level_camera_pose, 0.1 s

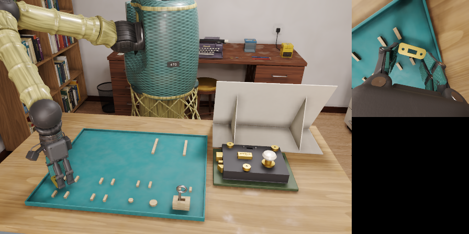R -378 607 722, 0 100 1, -65 -1 76, 62. Base. Camera 641, 0 48 88, 100 0 0
R406652431500600501435499576062 B500500500

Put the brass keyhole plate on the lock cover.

R414646432500600501432499573047
